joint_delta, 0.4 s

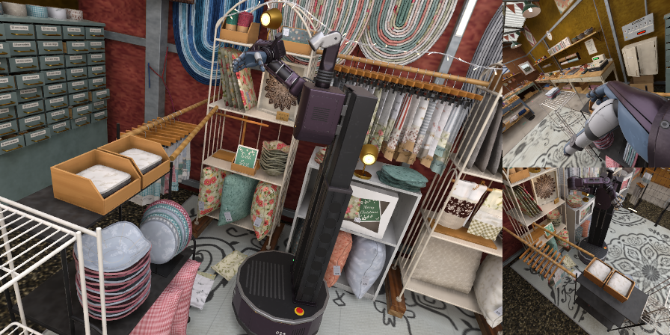R joints 117 19 -72 125 -119 63 -33, 351 178 1364, -4 91 -42, 100 5 1, 81, tips 13 -10 103, 18 89 104, 3 90 105, -11 90 102, -24 88 86. Torso joints 731. Camera 292 1326 1511, -1 -91 -42, -99 -6 16

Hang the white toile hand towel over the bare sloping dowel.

R490503485491524484515500
